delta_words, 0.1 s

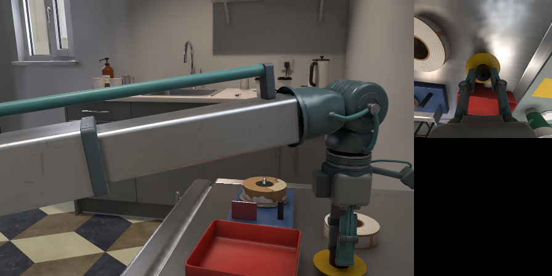R 206 305 525, 0 100 0, -4 0 -100, 30. Camera 346, 0 23 97, 100 1 0

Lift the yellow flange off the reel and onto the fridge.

R down 16 tipaway 0 close 29
